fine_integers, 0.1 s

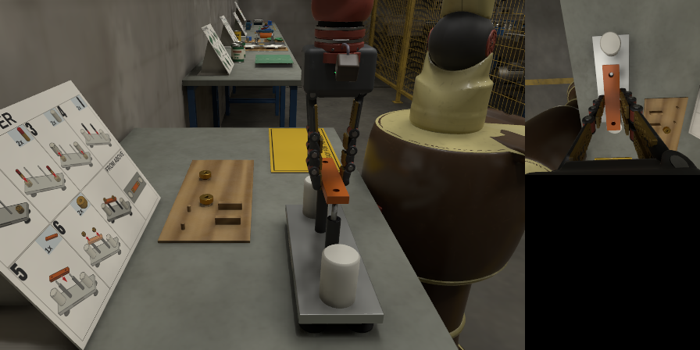R 455 224 176, -2 -1 -100, 94 -33 -1, 29. Camera 731 699 410, -30 -86 -41, -94 33 0
45530,22391,17604,-25633,-18145,304,2940

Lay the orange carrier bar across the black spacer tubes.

45543,22335,17131,-25640,-18144,295,2093
